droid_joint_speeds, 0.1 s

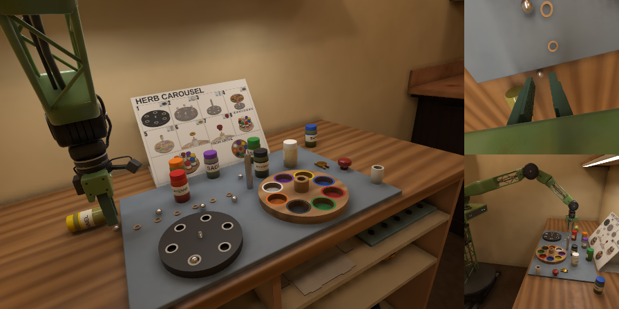R joints -8 68 65 0 48 98, 1076 145 33, -1 0 -100, -100 -1 1, 27. Torso joints 816. Base. Camera 510 66 372, 85 -36 -39, -43 -90 -11

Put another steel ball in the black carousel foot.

[-0.01, 0.02, -0.06, -0.03, 0.10, 0.06, 0.74, 0.000, 0.000, 0.000, 0.00]
